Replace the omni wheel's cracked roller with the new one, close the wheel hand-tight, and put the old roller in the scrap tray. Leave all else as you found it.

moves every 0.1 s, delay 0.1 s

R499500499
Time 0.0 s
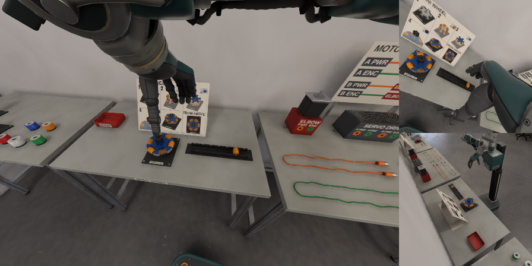C544 R481541312500600500525500597096t515488623i521606624m504606625r487607622l472604602e557495279 E514544

R499497499
R499491499e500492500
R499483499e500483500
R498476499e500478500
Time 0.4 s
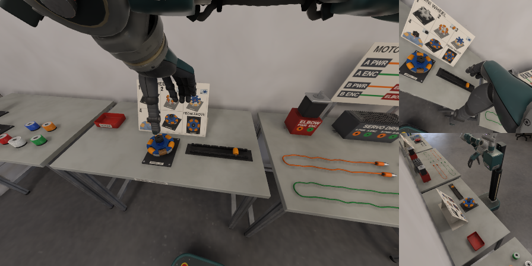C544 R481540312500600500525500597096t515488623i521606624m504606625r487607622l472604602e557496279 E514544

R498473499e500478500
R499476499e500478500
R499478499e500478500
R499479499e500479501
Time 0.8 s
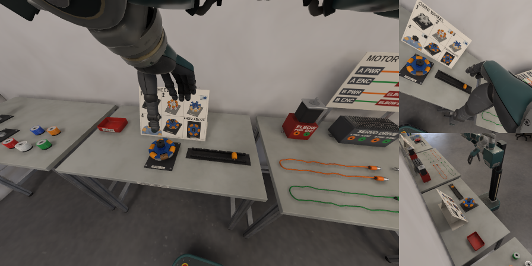C544 R481539312500600500525500597096t515488623i521606624m504606625r487607622l472604602e557496279 E514544

R499478499e500479501
R499481499e500479501
R499486499e500481502
hold
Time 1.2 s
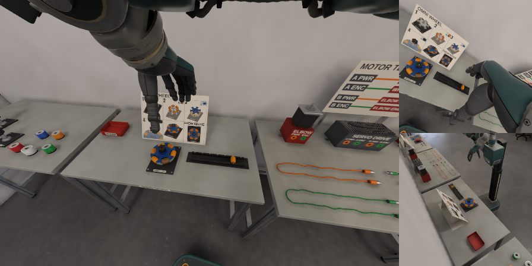C544 R481539312500600500525500597096t515488623i521606624m504606625r487607622l472604602e557496279 E514544

hold
hold
hold
hold
hold
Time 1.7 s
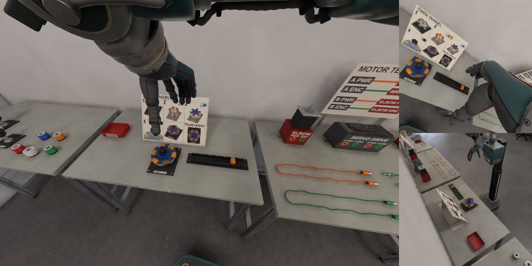C544 R481541312500600500525500597096t515488623i521606624m504606625r487607622l472604602e557495279 E514544

B501504501
B502511501
B503520502
B504528503
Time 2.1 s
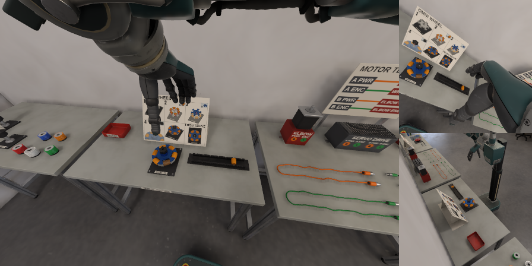C543 R480540312499600500525500597096t515488623i521606624m504606625r487607622l472604602e557495279 E514544

B505535505
B506541505
B507547506
B508552506
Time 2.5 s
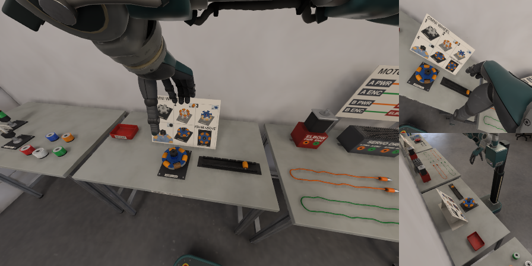C544 R480541312500600500525500597096t515488623i521606624m504606625r487607622l472604602e559495278 E514544

B508557507
B509561507
B509565508
B510567508
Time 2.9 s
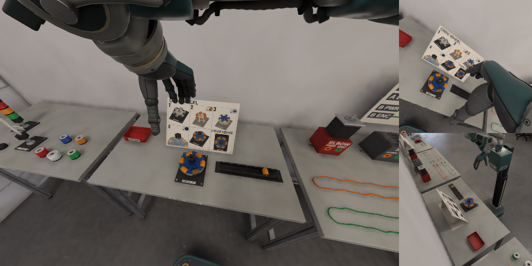C544 R480541312500600500525500597096t515488623i521606624m504606625r487607622l472604602e560495278 E514544

B510568508
B510568508
B510568508
B510567508
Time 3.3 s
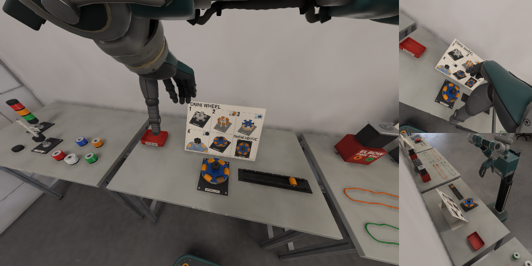C544 R481541312500600500525500597096t515488623i521606624m504606625r487607622l472604602e561495277 E514544

B509565507
B509561507
B508557507
B508552507
